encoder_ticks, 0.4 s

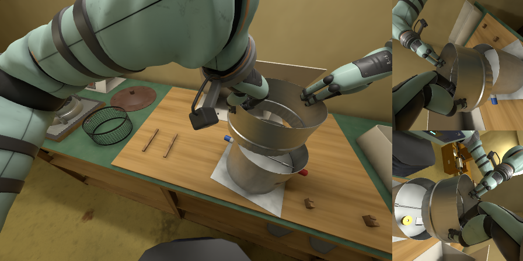R joints 75 111 -37 116 -60 79 85, 416 -283 274, 43 5 -90, -11 99 0, 0, tips 12 34 104, 17 41 105, 3 43 105. L joints 111 32 -50 111 107 -98 43, 399 -106 271, 42 5 -91, -10 99 1, 0, tips 13 -34 104, 17 -43 105, 4 -43 105. Torso joints 182. Base. Head -4 36. Camera 186 -8 447, 66 -5 -75, -6 -100 1
2902,3310,1625,3370,1369,2943,3017,0,12,34,104,17,41,105,3,43,105,3312,2408,1477,3309,3265,936,2541,0,13,-34,104,17,-43,105,4,-43,105,182,0,0,2048,2007,2463

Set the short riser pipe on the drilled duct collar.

2876,3435,1561,3399,1484,2916,2886,0,18,71,80,15,17,89,4,29,96,3338,2355,1445,3311,3229,947,2600,0,17,-69,81,16,-19,90,4,-29,97,182,0,0,2048,2007,2463
